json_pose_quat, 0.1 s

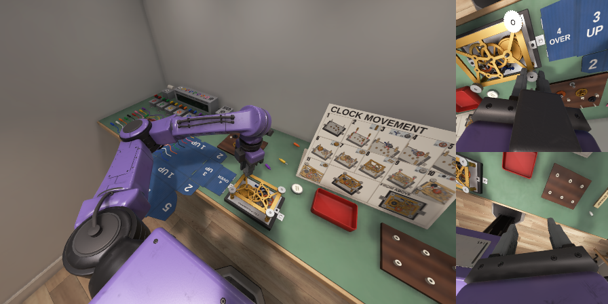R 370 -247 315, 0 0 -100, 46 -89 0, 62. L 439 164 91, -1 0 -100, 49 87 0, 23. Base. Head 32 46. Camera 118 42 538, 58 37 -72, 53 -85 0
{"right": {"position": [0.370, -0.247, 0.315], "rotation": [0.000, -0.971, -0.237, -0.002], "gripper": 0.062}, "left": {"position": [0.439, 0.164, 0.091], "rotation": [0.002, -0.253, -0.968, 0.002], "gripper": 0.023}, "base": [0.000, 0.000, 0.000], "head": [0.561, 0.810]}

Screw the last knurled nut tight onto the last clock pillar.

{"left": {"position": [0.440, 0.165, 0.091], "rotation": [0.000, -0.554, -0.833, 0.004], "gripper": 0.000}}
